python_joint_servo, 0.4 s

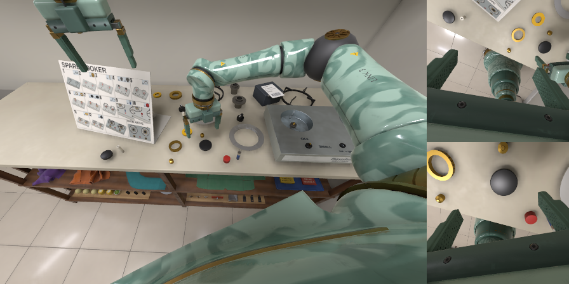R joints 100 32 -107 96 -109 86 33, 482 -132 119, -3 7 -100, 8 -99 -8, 110. L joints 122 3 -109 43 -101 122 -16, 578 78 363, -1 0 -100, -20 -98 0, 110. Torso joints 367. Base. Camera 125 -28 535, 55 -23 -80, -38 -93 0
right.servo_j([1.741, 0.556, -1.861, 1.672, -1.911, 1.497, 0.574])
right.gripper.move(0.110)
left.servo_j([2.130, 0.056, -1.904, 0.759, -1.770, 2.125, -0.271])
left.gripper.move(0.110)
torso.move(0.367)
base.move(0.000, 0.000, 0.000)

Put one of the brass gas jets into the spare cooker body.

right.servo_j([1.730, 0.540, -1.860, 1.664, -1.991, 1.561, 0.562])
left.servo_j([2.132, 0.057, -1.904, 0.761, -1.769, 2.125, -0.270])
